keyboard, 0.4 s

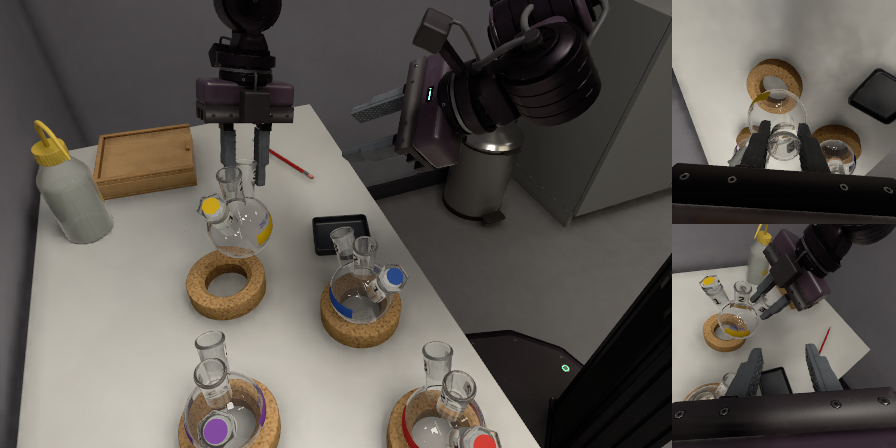R 30 299 449, -74 55 40, 19 -39 90, 46. L -116 381 471, -8 92 -39, 88 25 41, 29. Camera 542, 1 70 71, 100 -1 0

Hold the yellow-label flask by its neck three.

R> a15 f7 s5 i3 q2 j3 L> d27 r7 w37 i1 q15 l1 x29
